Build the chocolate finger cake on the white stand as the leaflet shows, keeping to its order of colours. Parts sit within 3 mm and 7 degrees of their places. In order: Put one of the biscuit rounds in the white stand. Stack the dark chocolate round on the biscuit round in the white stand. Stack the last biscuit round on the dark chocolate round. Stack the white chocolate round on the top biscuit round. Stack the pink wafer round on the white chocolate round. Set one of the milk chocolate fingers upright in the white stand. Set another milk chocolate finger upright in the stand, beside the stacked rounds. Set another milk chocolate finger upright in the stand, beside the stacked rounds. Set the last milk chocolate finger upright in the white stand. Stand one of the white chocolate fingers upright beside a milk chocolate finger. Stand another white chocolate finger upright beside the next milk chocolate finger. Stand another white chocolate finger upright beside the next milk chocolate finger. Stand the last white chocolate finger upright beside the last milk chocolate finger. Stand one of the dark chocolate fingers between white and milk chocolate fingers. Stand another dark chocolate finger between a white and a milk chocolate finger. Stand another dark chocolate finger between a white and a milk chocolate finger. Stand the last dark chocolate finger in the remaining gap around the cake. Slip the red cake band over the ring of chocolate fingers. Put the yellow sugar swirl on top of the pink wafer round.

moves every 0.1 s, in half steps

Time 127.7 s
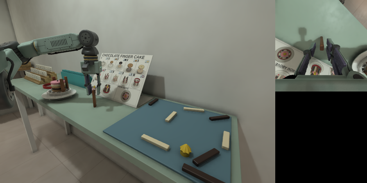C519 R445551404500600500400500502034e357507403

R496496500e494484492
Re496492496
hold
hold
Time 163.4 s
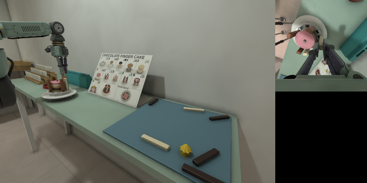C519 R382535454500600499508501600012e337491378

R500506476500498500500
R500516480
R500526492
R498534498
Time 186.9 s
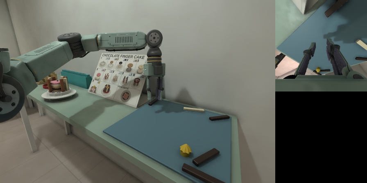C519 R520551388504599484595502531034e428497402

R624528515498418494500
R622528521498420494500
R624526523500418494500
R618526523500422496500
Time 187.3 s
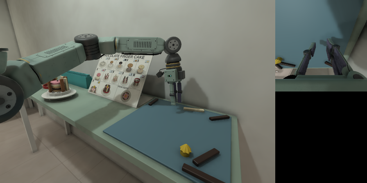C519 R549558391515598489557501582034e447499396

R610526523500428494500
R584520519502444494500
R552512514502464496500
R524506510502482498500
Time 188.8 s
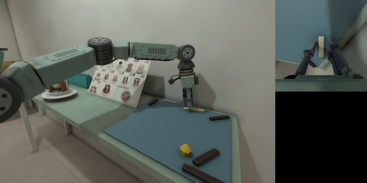C519 R565564394520598495523500597034e462503389

R502524502
R500514500
hold
hold
R500502500500500502481
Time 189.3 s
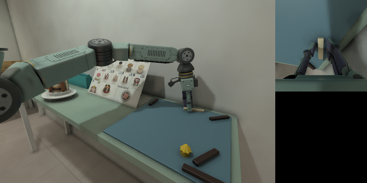C519 R565567395521598495524500597034e462504390

hold
hold
hold
hold
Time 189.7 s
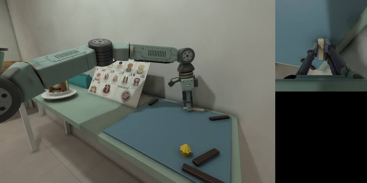C519 R565567395520598496523500597018e462504390

hold
hold
R500502500498500500496
hold
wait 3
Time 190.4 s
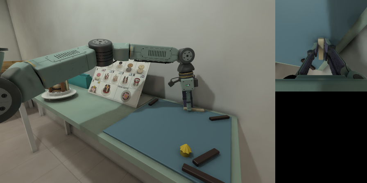C519 R565567395520598495524500597018e462504390

R500482498
R500462498
R500450500
R500452502
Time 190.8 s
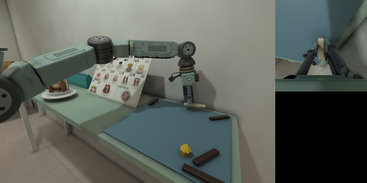C519 R565559394520598495524500597018e462502389

R500470502
hold
hold
hold
B499498500
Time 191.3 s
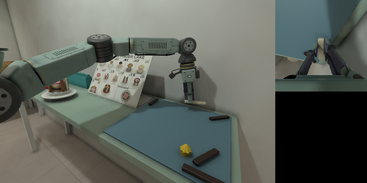C519 R565557395520598495524500597018e463500388

B497491500
B495482499
B492472498
R502502498502500500500 B490467498
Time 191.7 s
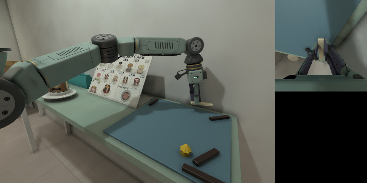C519 R572557389520598495524500597018e468500384

B489465498
B490466498
B491471498
B493479499
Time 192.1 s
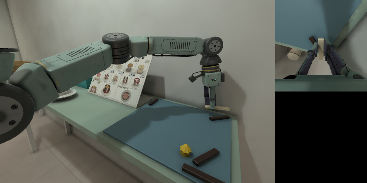C519 R584557379520598495524500597018e480500374

B496489500
hold
hold
hold
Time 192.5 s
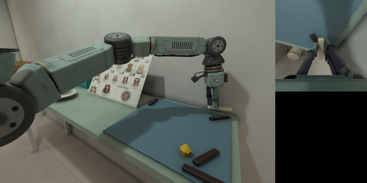C519 R585557378520598495524500597018e483500372

hold
hold
hold
R498500500
R492498500500504500500
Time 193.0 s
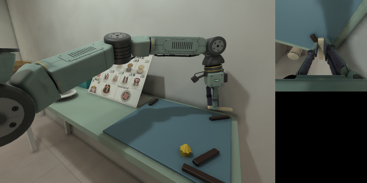C519 R585557378520598495524500597018e482500373

R478494502500510500500
R446490506498522500500
R414488511498536500500
R388486515500546500500
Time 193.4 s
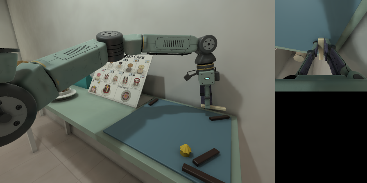C519 R577556379520598493535500594018e472498378

R378486513500552502500
R376486511498554502500
R372486513498554502500
R372486513498554502500
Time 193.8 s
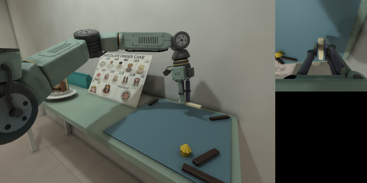C519 R549552382516598486570499572018e449496386

R372486513498554502500
R372486517500556502500
R376486519500554502500e408516505
R378486527500554504500
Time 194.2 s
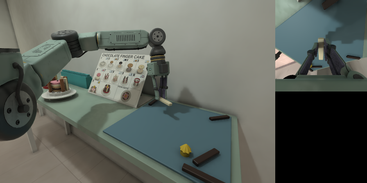C519 R526550385511598482589498545018e428497388

R378488537504554504500
R380492545520554506500
R384498547538554506500
R384498549554554504500
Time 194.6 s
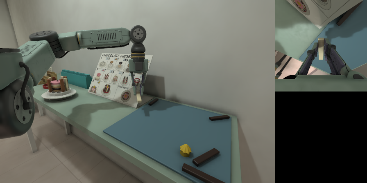C519 R498548394502600494600498503018e409497384

R384500549562552498500e366500443
R380502551568554490500e336530423
R380504549566552482500
R382506549562550476500
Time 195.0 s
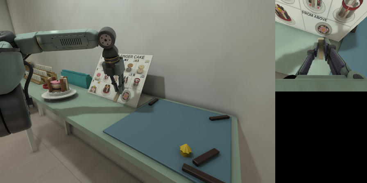C519 R474548405515592537593499464018e376503369

R386506549558550472500
R392506547552546470500
R400504545546542468500e417668327
R406506543542540466500e461650344
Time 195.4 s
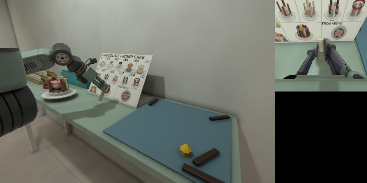C519 R452549415549566556576499435018e348535335

R408508545538538464500e495650376
R410508543534536464500e530650424
R416516543530536466500e550646466
R426526538526534466500e560624498
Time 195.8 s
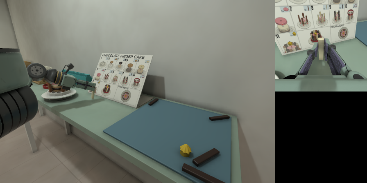C519 R434551424577536552556499417018e352566317

R448530528520526474500
R476524514510514486500
R494514504
R500506500
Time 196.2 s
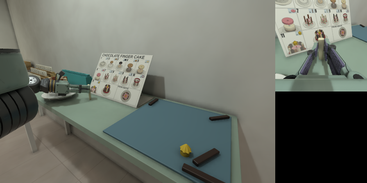C519 R426556428587520545546500411018e359579318

hold
hold
R500504500500500502516
hold
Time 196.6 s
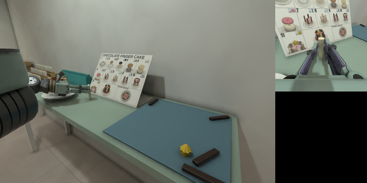C519 R426556428587520545546500411022e359579318

hold
R502498500
hold
hold
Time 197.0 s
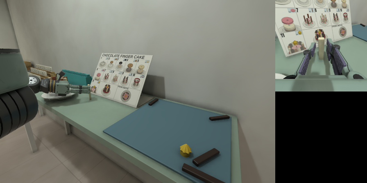C519 R426556428587520545546500411034e359579318

R500500500498500502500
R500500500496500504500
R502498500492500514500
R502494500486500528500
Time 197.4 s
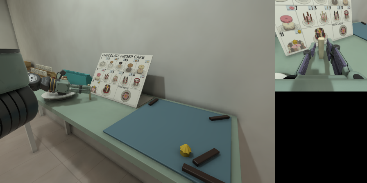C519 R427556428585528544546500411034e357575319

R502490502478502542500
R502490502472502552500
R504490504470512562500
R506490506472526566500
